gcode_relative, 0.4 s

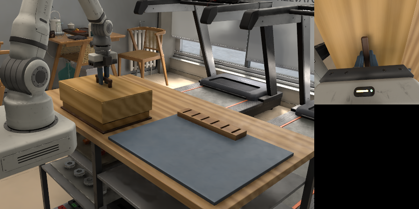R 439 144 147, 0 0 -100, 100 -3 0, 16. Base. Camera -321 -987 554, 64 68 -35, 73 -68 2

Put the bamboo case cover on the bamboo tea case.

G91 G1 X0.2 Y0.5 Z-2.2 A0.3 B-0.4 C0.0 S0.1
